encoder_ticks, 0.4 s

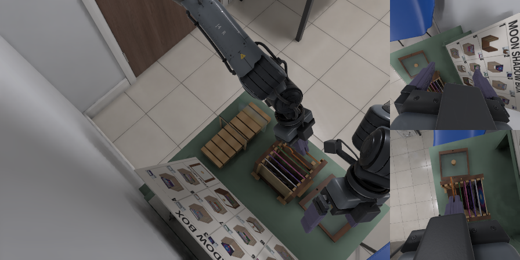R joints 60 -1 -99 83 -47 -22 69, 333 212 181, -1 49 -87, 100 1 0, 2. L joints 4 12 4 125 25 -104 32, 476 362 351, 44 12 -89, 78 -55 31, 94. Torso joints 658. Base. Camera 668 272 1039, -18 -33 -93, -73 68 -10
2731,2037,925,2995,1518,1803,2838,2,2091,2188,2095,3469,2337,863,2417,94,658,0,0,2048

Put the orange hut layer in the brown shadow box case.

2678,2011,866,2883,1613,1836,2756,0,2090,2187,2096,3468,2337,864,2416,94,658,0,0,2048
